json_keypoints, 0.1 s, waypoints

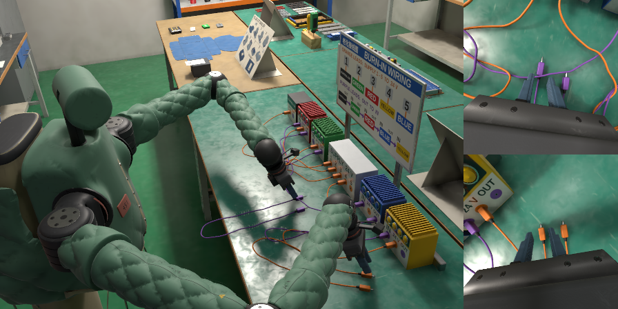R 842 -137 51, 41 -11 -91, -26 -96 0, 31. L 674 238 43, 41 11 -91, 25 -97 0, 27. Camera 518 -1076 1024, -3 85 -52, 100 -1 -7
{"right": {"points": [793.3, -124.2, 159.4, 849.0, -112.5, 50.7, 835.6, -161.5, 50.5]}, "left": {"points": [624.7, 225.0, 151.5, 679.8, 215.1, 42.8, 668.0, 260.2, 42.7]}}

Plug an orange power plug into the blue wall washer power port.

{"right": {"points": [791.7, -125.0, 150.9, 847.6, -112.0, 42.5, 835.5, -161.3, 42.2]}, "left": {"points": [616.4, 225.0, 143.6, 671.0, 212.8, 34.9, 660.9, 258.3, 34.7]}}
